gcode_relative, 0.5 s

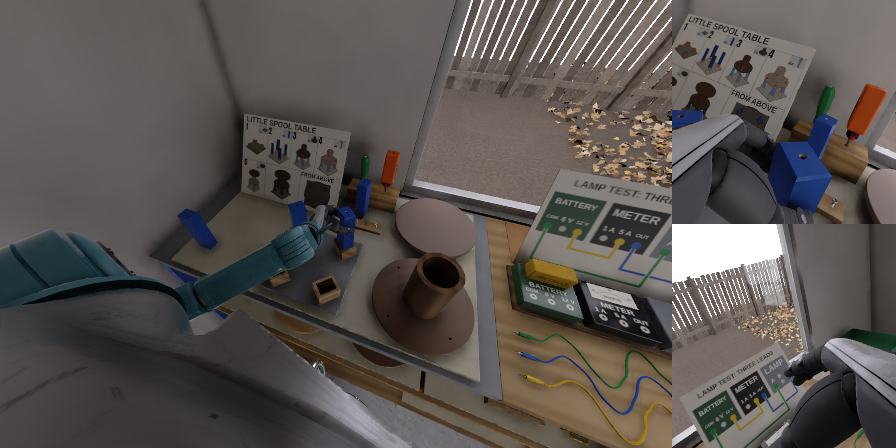R 458 -423 454, 58 58 -57, 70 -71 0, 96, tips 15 -12 123, 21 106 124, 4 106 125. L 482 253 160, 67 -46 -58, -55 -84 2, 40, tips 15 -19 124, 21 -74 125, 4 -74 125. Base. Head 33 48. Camera 113 43 627, 56 36 -74, 55 -84 0

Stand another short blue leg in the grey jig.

T2 G91 G1 X-0.5 Y0.7 Z-12.9 A0.0 B0.0 C0.0 S25.4
